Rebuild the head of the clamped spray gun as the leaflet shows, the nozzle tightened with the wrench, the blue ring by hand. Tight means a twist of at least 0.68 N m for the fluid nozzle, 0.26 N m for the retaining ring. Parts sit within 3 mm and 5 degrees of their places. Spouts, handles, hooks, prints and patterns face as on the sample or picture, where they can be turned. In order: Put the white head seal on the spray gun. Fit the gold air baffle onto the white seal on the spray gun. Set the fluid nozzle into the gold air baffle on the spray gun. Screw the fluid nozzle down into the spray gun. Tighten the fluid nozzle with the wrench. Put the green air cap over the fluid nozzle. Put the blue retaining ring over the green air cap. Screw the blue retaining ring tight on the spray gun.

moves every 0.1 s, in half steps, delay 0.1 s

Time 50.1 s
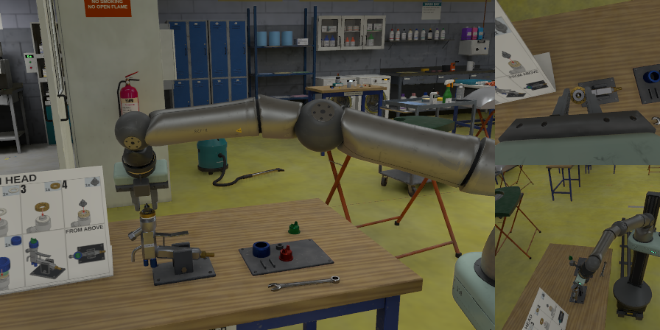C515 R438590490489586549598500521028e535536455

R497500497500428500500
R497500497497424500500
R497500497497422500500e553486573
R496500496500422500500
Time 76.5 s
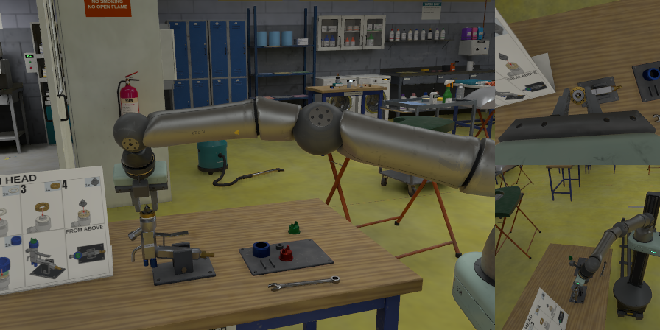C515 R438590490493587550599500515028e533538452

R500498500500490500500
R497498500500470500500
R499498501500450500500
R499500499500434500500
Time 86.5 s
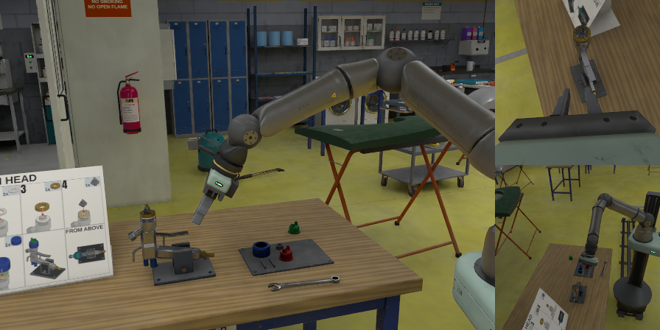C515 R470597483450586499498500600028e583514498

R591544488499494499500
R590544489499494499500
R589544488500492500500e544480502
R590544486501492499500e541480499
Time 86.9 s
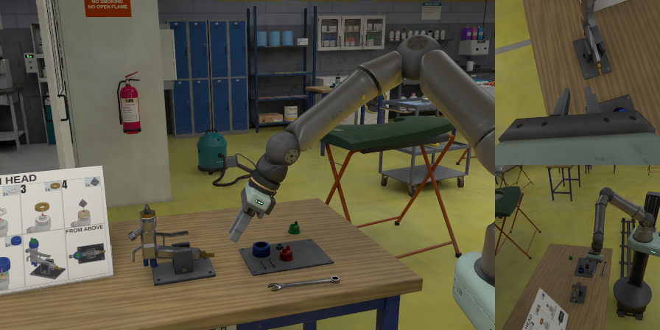C515 R489606481450586497494500600028e595508498

R590544486500494497500e538482496
R591544488499494499500e538490502
R590544489500494500500e549510517
R587544489500494500500e561530533
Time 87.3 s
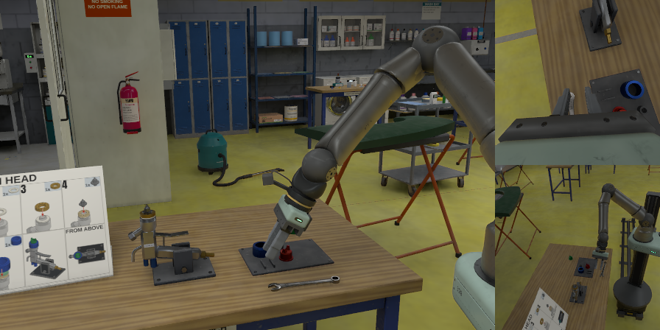C515 R511617478450587494488500599028e604504498

R580540488500494500500e566540534
R559528491e552532525
R537518495500498500500e531520514
R517510496e513508506
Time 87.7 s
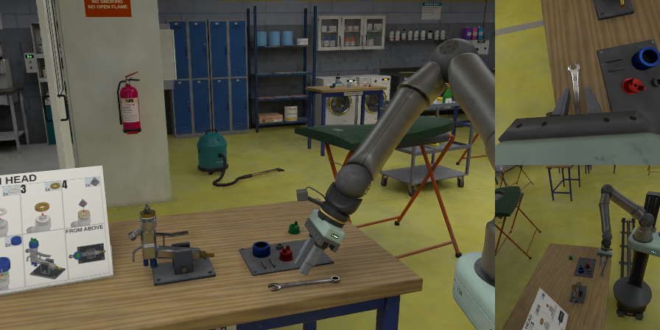C515 R528625475450586492485500599028e618512505

R506504500e501502501
Re499500499
R500500500
hold
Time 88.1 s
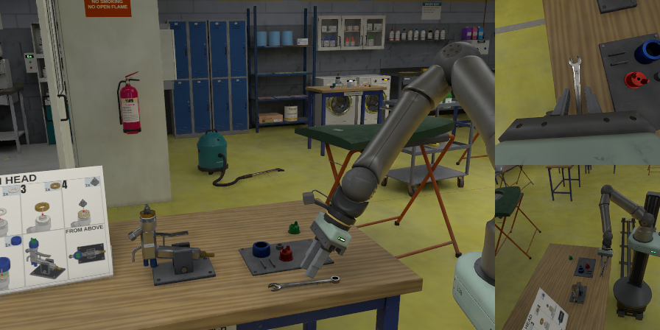C515 R531626475450586492484500599028e620513506

hold
hold
R500516500
R500530500500498500500
R499530501
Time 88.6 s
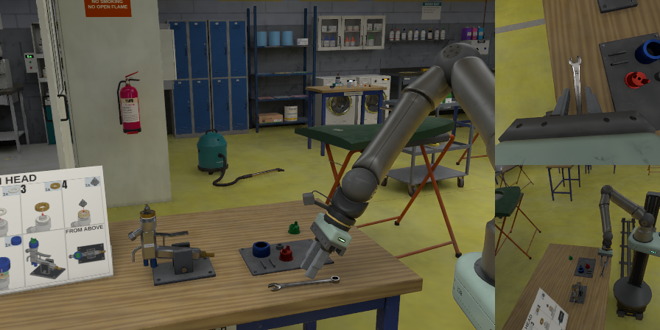C515 R531627475450586492484500599028e620515507

R499522499
R500514497
hold
R500500500
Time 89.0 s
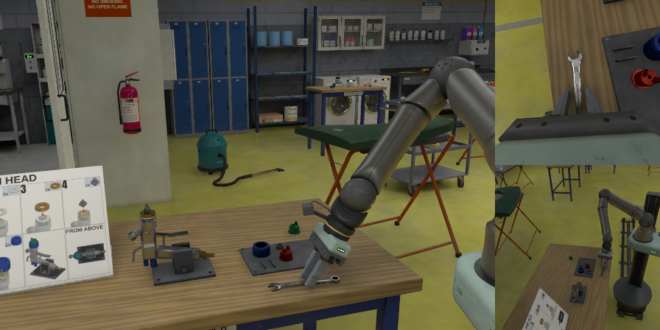C515 R530632475450586492483500599028e620521510

hold
R500500500500500500472
hold
hold
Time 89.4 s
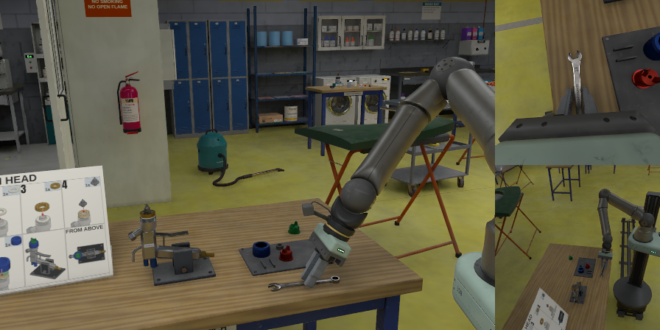C515 R530633475450586492483500599012e620521510

hold
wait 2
R497484503e498478490
R490466505e490450475
R468452515500498497500e456416450
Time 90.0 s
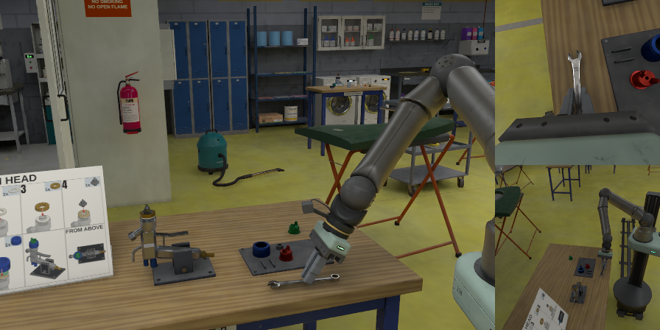C515 R530630475450586492483500599012e619519509

R445446523500496497500e419390420
R442452523500496500500e410398409
R452464521501498501500e456454453
R459472522501498501500e508514512
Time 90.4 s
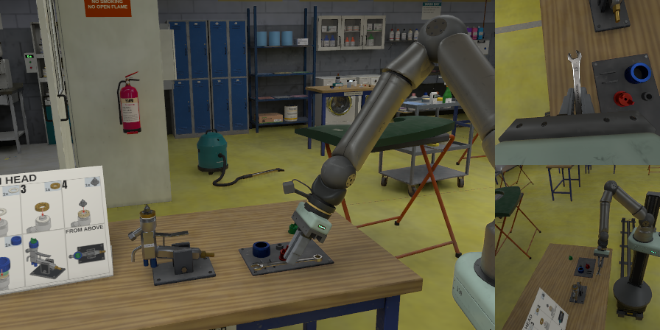C515 R519620480451587491481500598012e605499494

R461474519499498501500e526536537
R450468520499498501500
R429456528500496500500
R417450536500494500500
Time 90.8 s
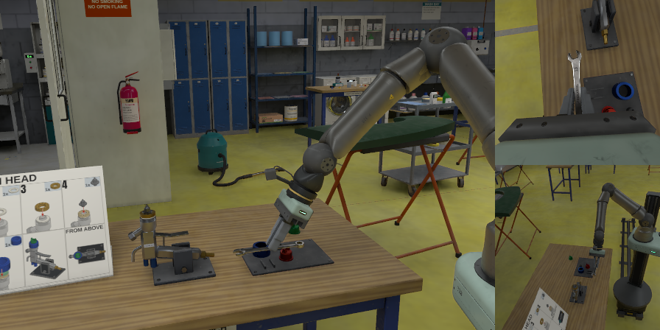C515 R511614484451587490479500598012e608505499

R416448538
R414448536499496501500
R414448536501494501500
R416448538501496501500
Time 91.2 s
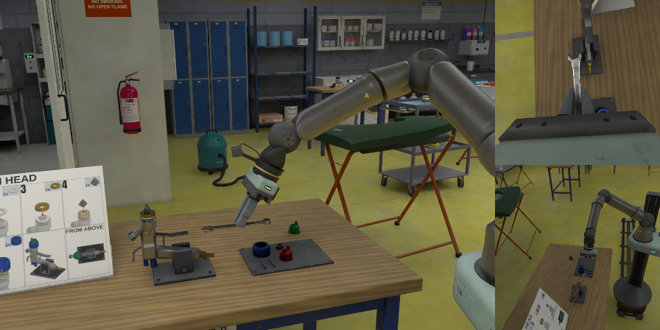C515 R489601493452587487475501597012e603516506

R414448536500496500500
R419456527500496500500
R426470514501498501500
R440484498
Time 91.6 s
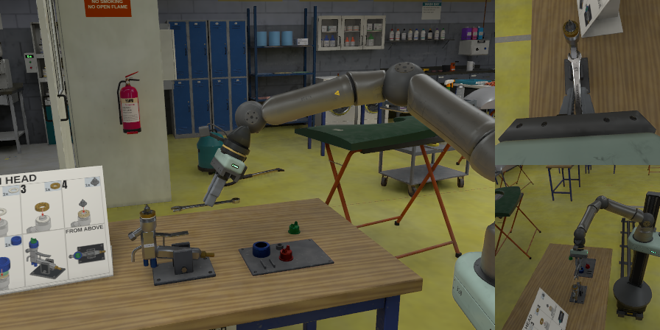C515 R471591500453587485472501596012e590523505

R458498487
R477502487
R491500495
hold
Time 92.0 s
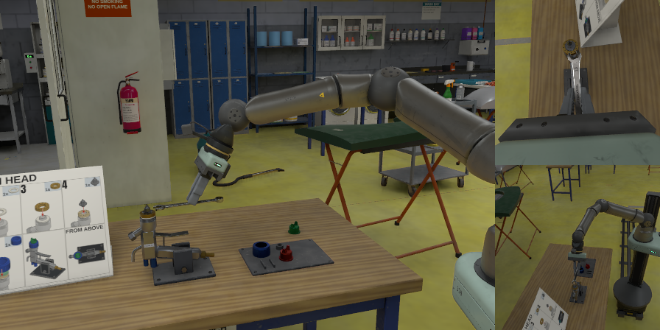C515 R463590497452587486472500596012e581526502

hold
hold
R499500499500498500500
R493500496
R487500494500496500500
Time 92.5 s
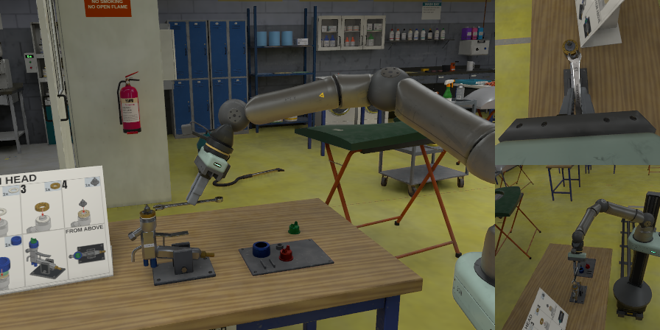C515 R463590498452587486472500596012e580526502

R485500492
R485498492
R485500492
R485500492
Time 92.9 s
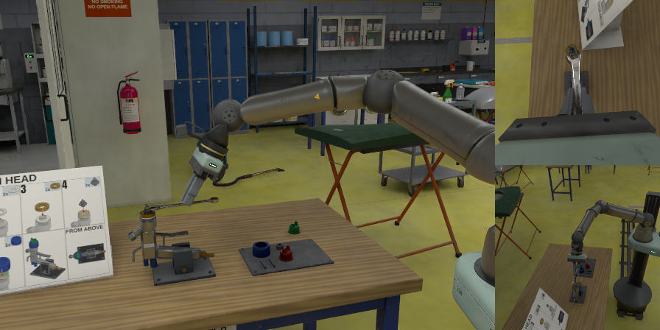C515 R460590496453587485469500595012e577527501

R488500492
R488498492
R490500494499500501500
hold
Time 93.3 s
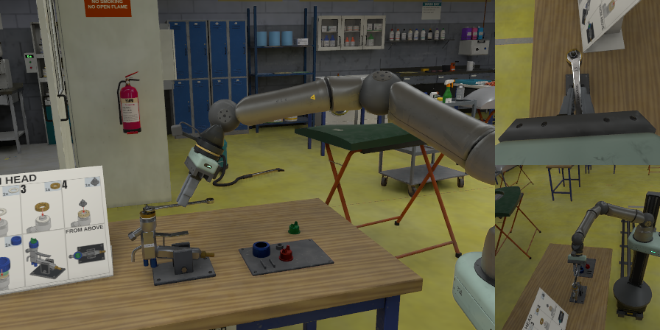C515 R457590494453587485470500595012e575528500

hold
R497500497499504501500
R500500494499506501500
R498500493500508500500
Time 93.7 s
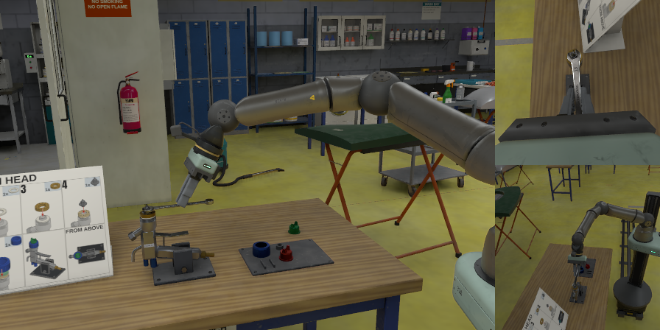C515 R457590494452587485471500596012e575528500

R499500492500510500500
R499500492500512500500
R498500490499512501500
R499500489499510501500
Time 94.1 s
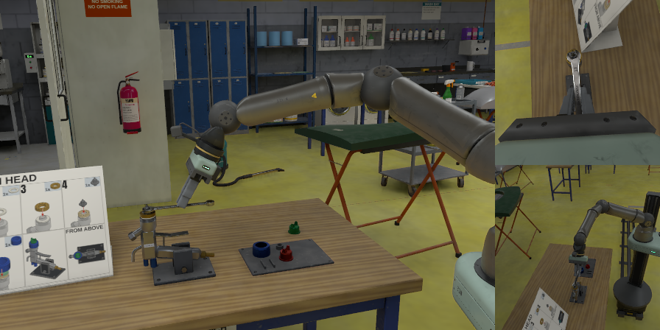C515 R458590493452587489478500597012e575524499

R499498489500508500500
hold
R499500489497504500500
hold
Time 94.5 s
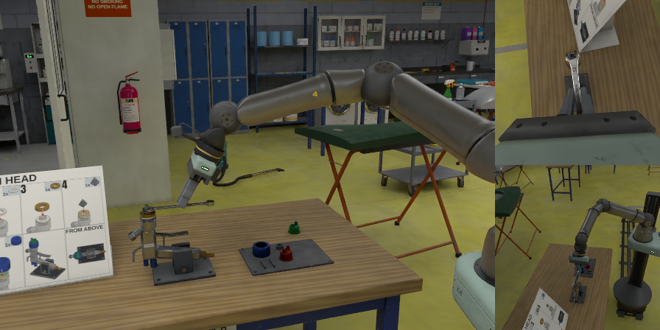C515 R458590493451587492482499598012e576522498

hold
R498500493497498500500
R498500496497492500500
R497498500497486500500
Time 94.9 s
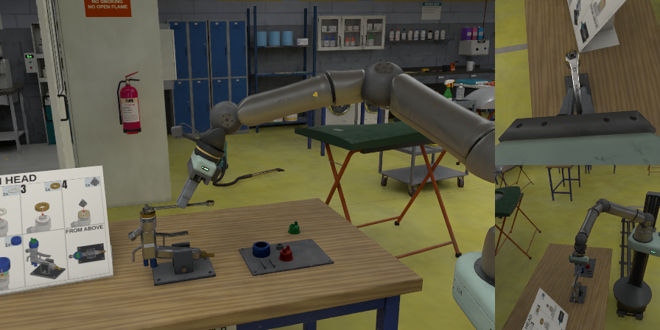C515 R458590493451586491481499598012e576523498

R498498506499484499500
R508500509500488500500
R516500512
R523498513
